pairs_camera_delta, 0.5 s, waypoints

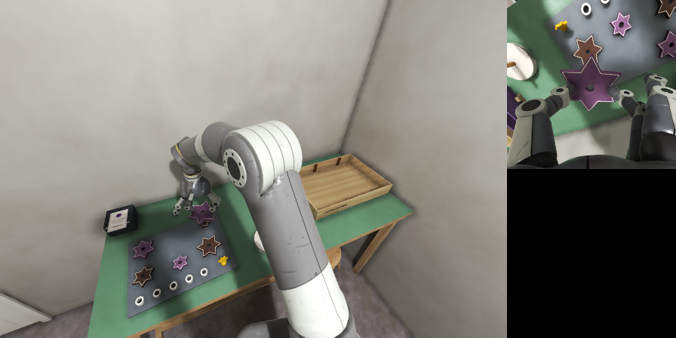R -213 162 813, -1 77 63, -100 -5 5, 57, tips 0 -41 176, 30 98 175, 0 40 179, -30 98 175. Base. Camera 854, 0 -78 -63

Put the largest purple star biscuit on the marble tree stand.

position x=+196 y=-8 z=+20 rotation rx=-0.2 ry=+0.3 rz=-0.3 grip=-14 thumb thumb_x=+0 thumb_y=+14 thumb_z=-3 index index_x=+0 index_y=+0 index_z=+0 middle middle_x=+0 middle_y=-23 middle_z=-6 ring ring_x=+0 ring_y=+0 ring_z=+0 | base forward=+0 left=+0 turn_left=+0.0
